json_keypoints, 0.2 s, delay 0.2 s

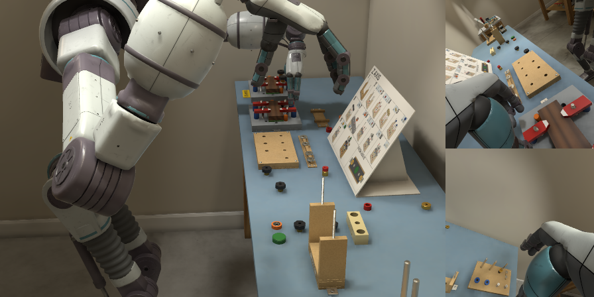R 470 -601 1352, 1 1 -100, 96 -26 1, 119, tips 21 -14 152, 30 130 154, 6 130 155. L 603 511 908, -1 0 -100, 1 100 0, 45, tips 21 -20 155, 31 -100 157, 10 -71 143. Base. Camera 331 -1613 1696, 0 91 -42, 100 -2 -3
{"right": {"points": [468.5, -601.7, 1471.9, 402.8, -582.6, 1351.3, 536.9, -619.1, 1352.5], "thumb": [21.3, -13.6, 151.9], "index": [29.9, 129.6, 153.6], "middle": [5.8, 130.3, 154.5]}, "left": {"points": [603.9, 510.3, 1027.8, 603.2, 543.1, 907.9, 602.5, 478.5, 907.6], "thumb": [20.8, -20.0, 154.9], "index": [31.5, -99.5, 157.1], "middle": [9.6, -70.6, 143.2]}, "base": [0.0, 0.0, 0.000]}

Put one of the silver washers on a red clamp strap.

{"right": {"points": [468.6, -601.8, 1472.1, 402.8, -582.7, 1351.5, 536.9, -619.2, 1352.7], "thumb": [21.2, -13.5, 151.9], "index": [30.0, 129.5, 153.6], "middle": [5.7, 130.2, 154.5]}, "left": {"points": [604.0, 510.3, 1027.6, 603.4, 563.0, 907.8, 602.3, 458.6, 907.4], "thumb": [21.2, 13.8, 152.3], "index": [21.0, -129.3, 152.8], "middle": [8.6, -54.1, 94.3]}, "base": [-0.1, 0.1, 0.000]}
